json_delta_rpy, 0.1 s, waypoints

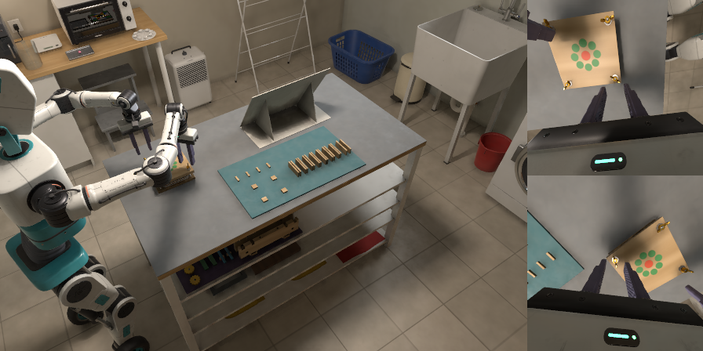R 579 -147 966, 0 0 -100, -45 90 0, 42. L 497 37 981, 0 0 -100, -96 29 0, 42. Base. Camera -93 -1251 2132, 50 49 -72, 67 -74 -4

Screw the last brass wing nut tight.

{"right": {"position": {"x": 0.7, "y": -0.2, "z": 0.3}, "rotation": {"roll": 0.0, "pitch": -0.1, "yaw": -0.2}}, "left": {"position": {"x": -9.2, "y": -13.7, "z": -4.0}, "rotation": {"roll": 0.0, "pitch": -0.1, "yaw": 20.7}}}
